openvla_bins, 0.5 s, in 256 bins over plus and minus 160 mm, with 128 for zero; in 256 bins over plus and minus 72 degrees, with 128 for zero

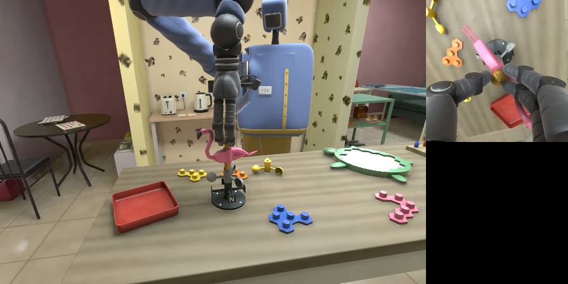R 41 -15 618, 3 94 34, -24 34 -91, 17, tips 0 -20 176, 15 19 178, -15 20 178. Camera 403, -4 -94 -34

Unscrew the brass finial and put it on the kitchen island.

126 128 127 124 41 97 3 128 130 128 128 126 127 128 126 127
